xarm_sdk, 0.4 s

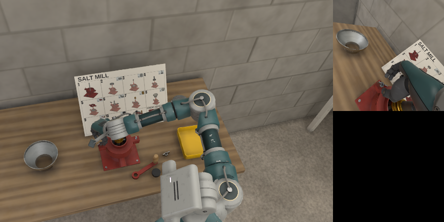R 597 -34 924, 0 0 -100, 100 6 0, 30, tips 15 24 125, 24 69 126, 6 69 125, -10 40 66, -21 39 60. Base. Camera -87 302 2153, 42 -43 -80, -61 -78 10
arm.set_servo_cartesian([597.0, -33.7, 923.9, 179.9, 0.2, 93.6])
arm.set_gripper_position(262)
arm.move_thumb(15.2, 24.3, 124.5)
arm.move_index(23.6, 68.7, 125.7)
arm.move_middle(6.4, 69.1, 125.1)
arm.move_ring(-10.2, 40.1, 66.2)
arm.move_little(-21.1, 39.3, 59.8)
base.move(0.0, 0.0, 0.0)

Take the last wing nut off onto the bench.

arm.set_servo_cartesian([597.3, -33.9, 915.6, 179.9, 0.2, 95.6])
arm.set_gripper_position(260)
arm.move_thumb(15.3, 24.3, 124.6)
arm.move_index(23.6, 68.9, 125.7)
arm.move_middle(6.3, 68.2, 124.8)
arm.move_little(-20.8, 39.3, 59.9)
base.move(0.1, -0.2, 0.0)
